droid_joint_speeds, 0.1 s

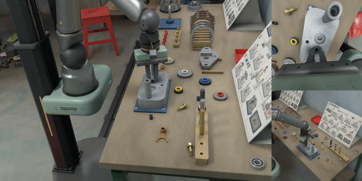R joints 30 4 11 124 -1 52 52, 389 -125 57, 0 0 -100, -94 -34 0, 14. Torso joints 343. Camera 550 -1071 638, -20 81 -55, 98 18 -9

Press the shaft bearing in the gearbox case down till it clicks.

[0.00, -0.09, 0.00, -0.05, 0.02, 0.14, -0.02, 0.87, -0.001]
